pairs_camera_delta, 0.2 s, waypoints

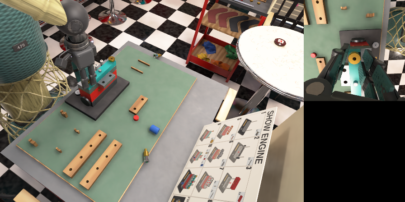R -231 -78 709, -10 59 80, -64 -65 40, 31. Base. Camera 724, 10 -59 -80

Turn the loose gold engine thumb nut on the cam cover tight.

position x=+0 y=+0 z=-1 rotation rx=+2.5 ry=-15.0 rz=-20.2 | base forward=+0 left=+0 turn_left=+0.0
